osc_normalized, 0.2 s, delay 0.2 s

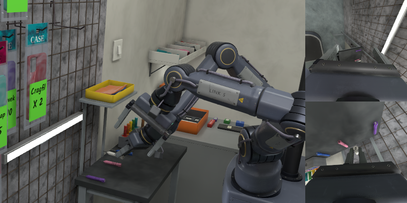R 559 128 81, 71 6 -70, 18 95 26, 15. L 372 432 290, 50 -2 -87, 86 7 50, 110. Base. Camera -66 1416 713, 36 -89 -28, -91 -40 10

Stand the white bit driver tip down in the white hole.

[-0.018, -0.122, 0.046, 0.147, 0.010, -0.156, 0.78, 0.000, 0.000, 0.000, 0.000, 0.000, 0.000, -1.00, 0.000, 0.000, 0.000]
